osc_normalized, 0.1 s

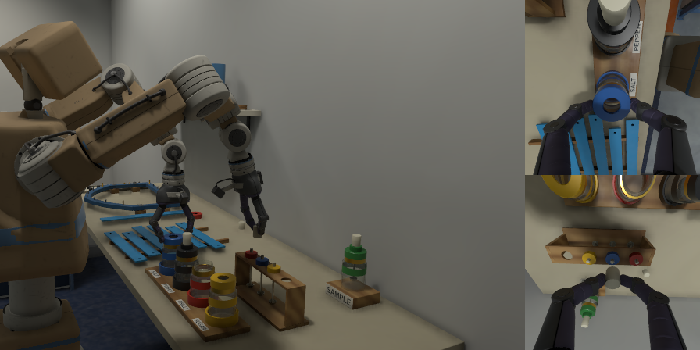R 482 -211 191, 29 0 -96, 1 100 0, 15, tips 0 -16 144, 0 16 145. L 356 32 113, 0 0 -100, -100 -6 0, 47, tips 0 31 145, 0 -33 145. Base. Camera -79 -1191 527, 49 85 -18, 87 -49 4

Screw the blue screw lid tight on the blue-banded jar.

[0.000, 0.000, 0.000, 0.000, 0.000, 0.000, 1.00, 0.000, 0.000, 0.000, 0.000, 0.000, 0.000, 0.000, 0.000, 0.000, 0.000, 0.000, 0.000, 0.49, 0.000, 0.000, 0.000, 0.000, 0.000, 0.000, 0.000, 0.000, 0.000]
